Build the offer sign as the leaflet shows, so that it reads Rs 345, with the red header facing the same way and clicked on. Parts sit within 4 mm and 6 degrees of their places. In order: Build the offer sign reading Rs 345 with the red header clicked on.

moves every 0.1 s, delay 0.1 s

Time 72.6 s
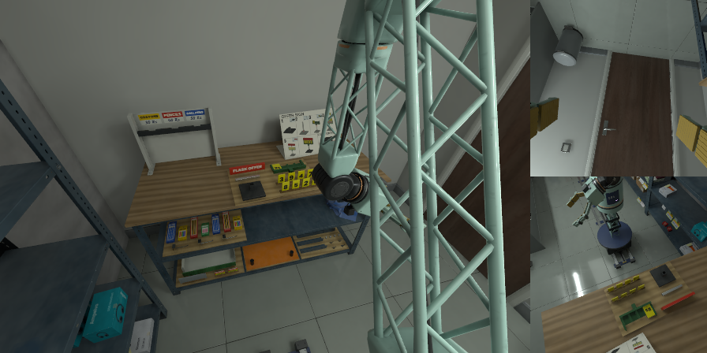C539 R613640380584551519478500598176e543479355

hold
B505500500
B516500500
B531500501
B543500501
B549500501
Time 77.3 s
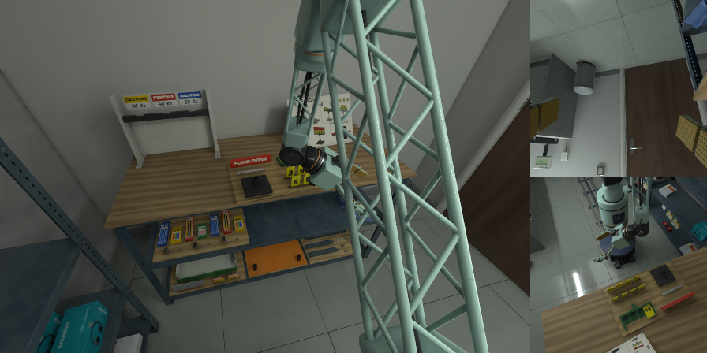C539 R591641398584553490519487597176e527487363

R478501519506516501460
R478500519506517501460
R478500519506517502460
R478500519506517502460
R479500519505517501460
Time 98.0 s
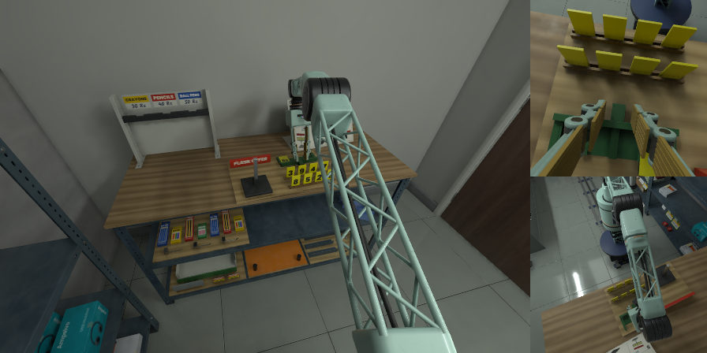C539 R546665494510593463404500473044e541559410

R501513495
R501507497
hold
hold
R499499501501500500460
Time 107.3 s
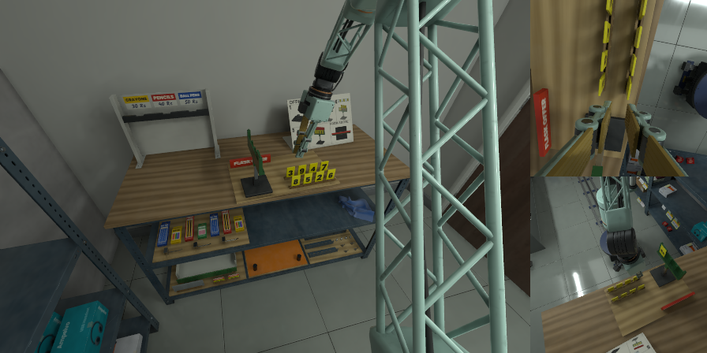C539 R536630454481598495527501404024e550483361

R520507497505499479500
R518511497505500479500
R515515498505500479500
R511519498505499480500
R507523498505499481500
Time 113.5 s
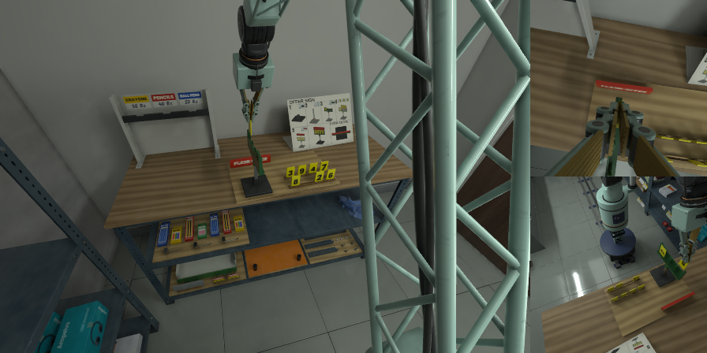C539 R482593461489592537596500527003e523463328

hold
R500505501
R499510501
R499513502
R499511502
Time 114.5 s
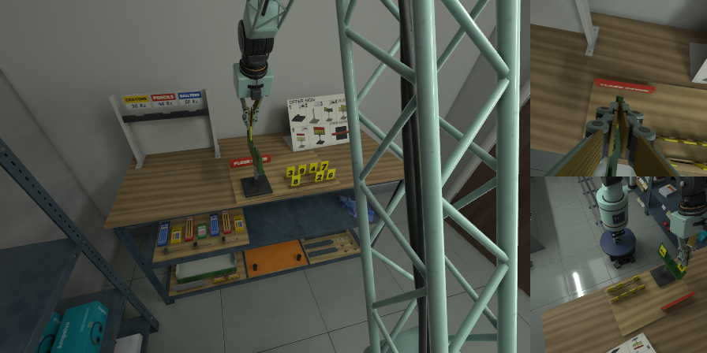C539 R482601462489592537596500527003e522465332

hold
hold
hold
R500508501
R500517501
R499522502
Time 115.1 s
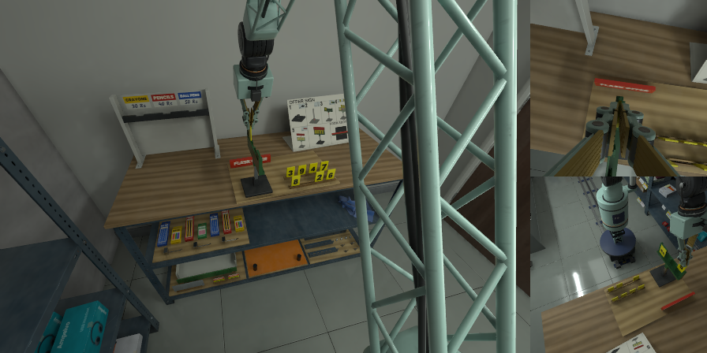C539 R482603462489592537596500527003e521466333

R500519501
R500515500
R500511501
hold
R500501500
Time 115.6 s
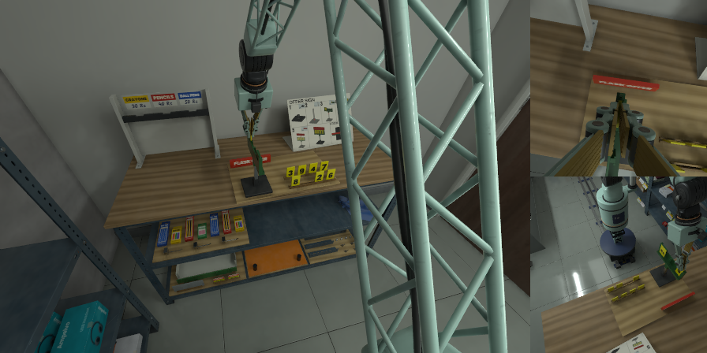C539 R482612463489592537596500527003e520469337

hold
hold
R500500500500500501518
hold
hold
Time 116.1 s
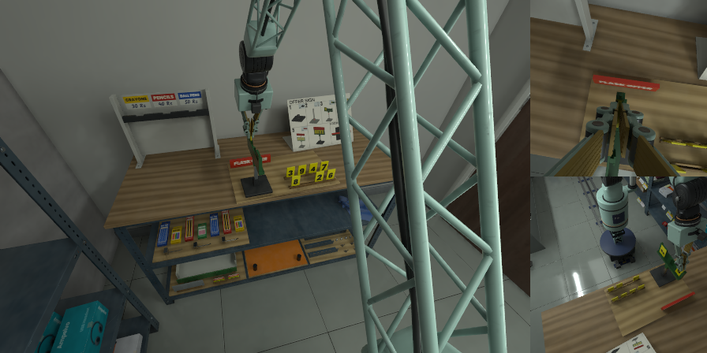C539 R482613463489592537596501527005e520469337

hold
R500498500
R500488499
R502478498500501500500
R510476499500504500500
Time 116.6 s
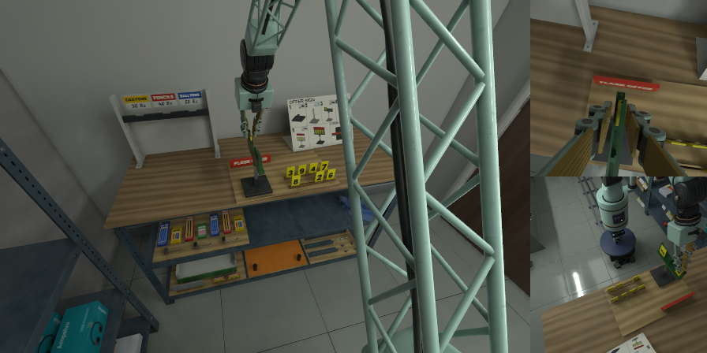C539 R482611462488592537596501527024e521468336

R518482502500507500500
R526491503500511500500
R531499504499515500500
R533505506499518499500
R534508506500519499500
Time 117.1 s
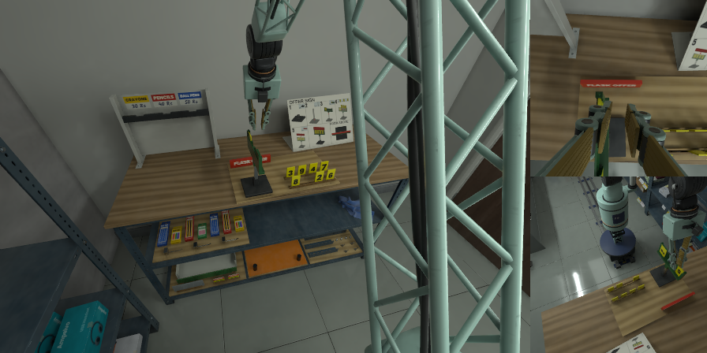C539 R493603463494592538599502510024e525465332

R533509504500519499500
R533511504500518499500
R532512505499518499500
R532513505499519498500
R532513505500519498500
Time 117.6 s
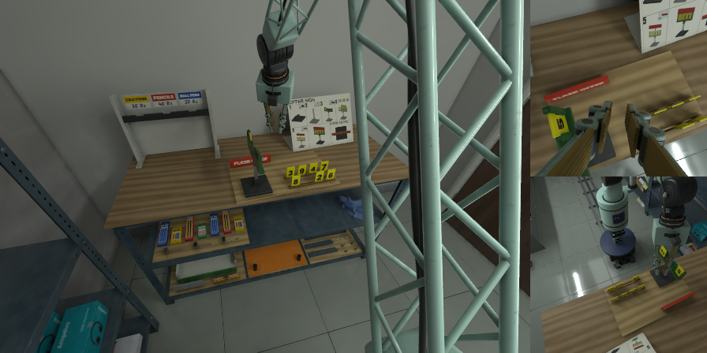C539 R511608466507593537597503475024e527467337

R531515505500519499500
R531515505500519499500
R531516505500518498500
R531517504500518498500
R530517505500519499500
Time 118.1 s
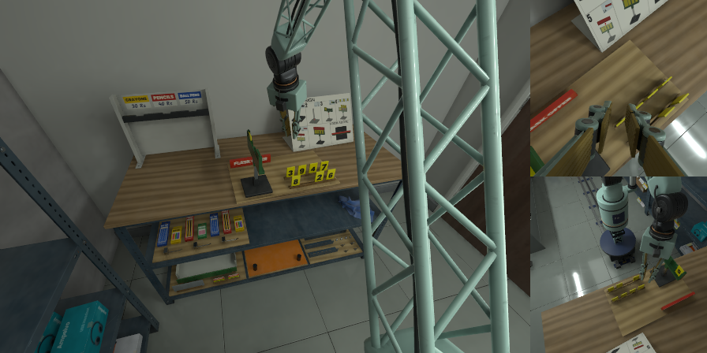C539 R529616469519593531582502443024e530472345

R529518504499519499500
R529519505499518499500
R528520505500518499500
R526521504500518499500
R525523504500518499500
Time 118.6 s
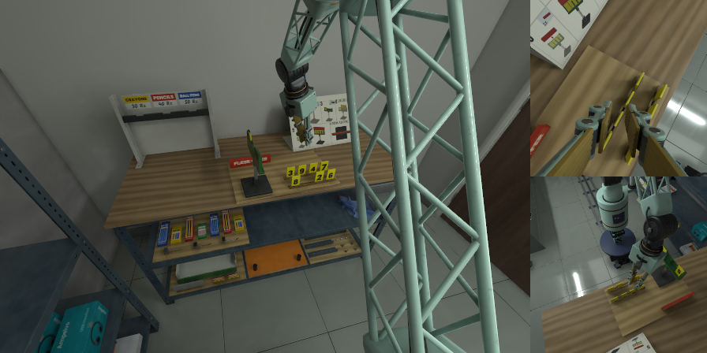C539 R545626471528594521557501418024e533480356

R524525503500518499500
R520529503500516499500
R516533502500513499500
R509529502500507499500
R503521500
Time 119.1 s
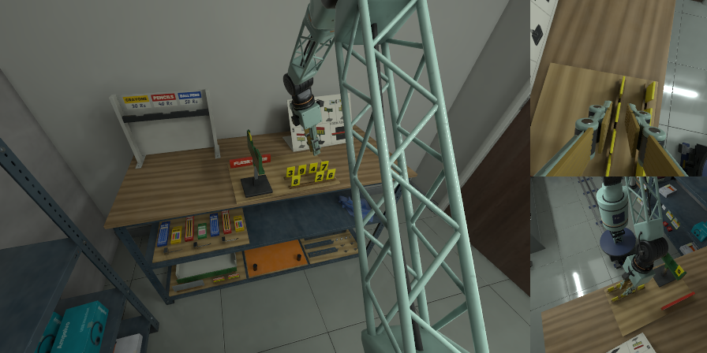C539 R557641473533594510528500404024e536492369

R500510499
hold
R499499500
hold
hold
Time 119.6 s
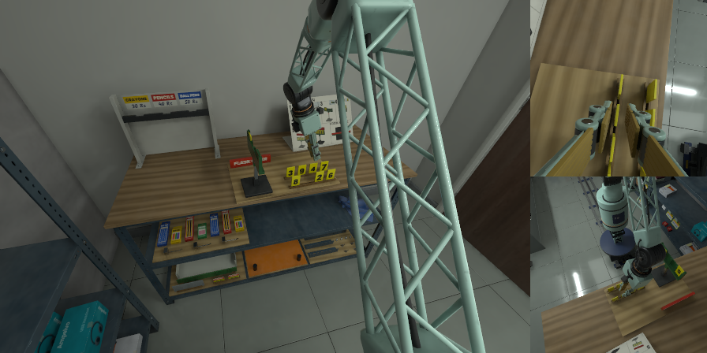C539 R558647473534593510527500404024e536495372

hold
R500509501500501500500
R500517501
R500521501
R500517499
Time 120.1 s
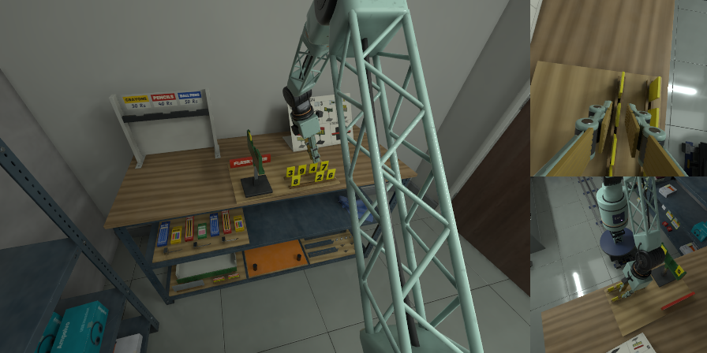C539 R558652473534593509526500403024e536497374

R500516499
R500513500
R500507500
hold
hold
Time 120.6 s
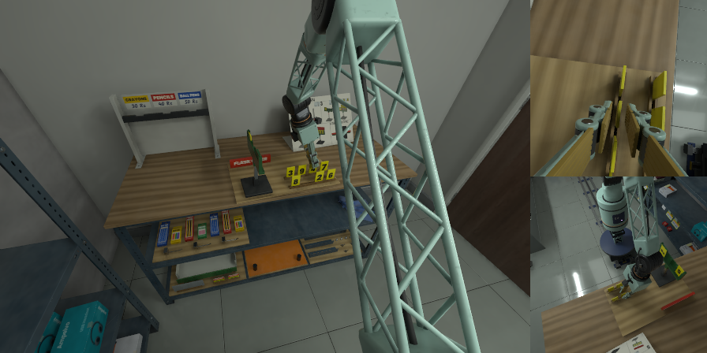C539 R558659473534593510526500403024e536501377

R500500500500500500476
hold
hold
hold
hold
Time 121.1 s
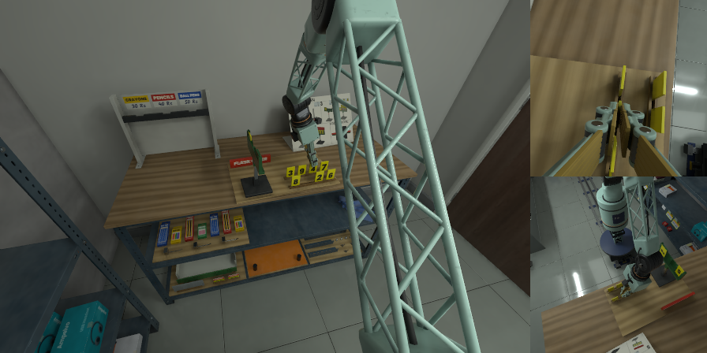C539 R558659473534593510526500403004e536501377

hold
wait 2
R500487500
R500472500500499500500
R498458499500494500500
R497453499500489500500
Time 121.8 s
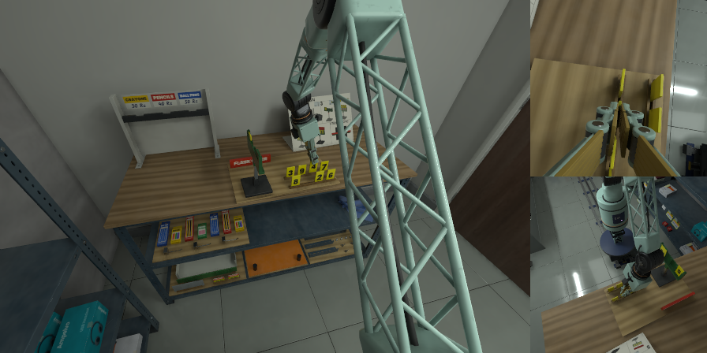C539 R558652473535593510527501404003e536497374

R495452498500485500500
R493455498500483500500
R490457498499482499500
R487457496499482499500
R484459495500483500500
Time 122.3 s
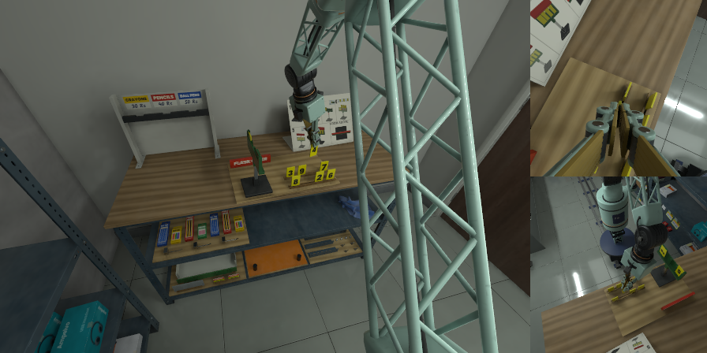C539 R554627472531593521554501416003e537481358

R481461495500483501500
R477463494500482501500
R474464492499481500500
R472466491500482500500
R470470491500482501500
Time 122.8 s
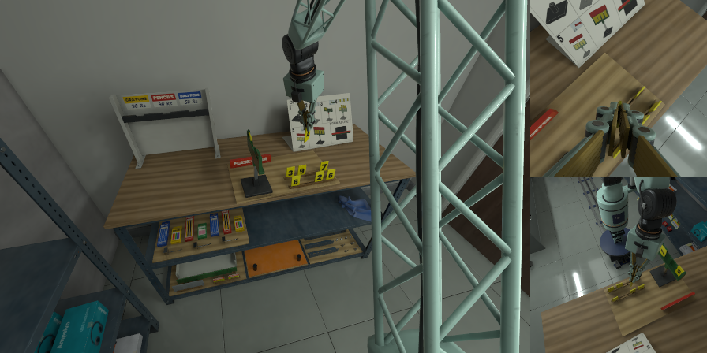C539 R542605469523593530580500440003e535469341

R467473490499482501500
R464475489499482501500
R462478488500482501500
R461481487500482501500
R460484488500481501500
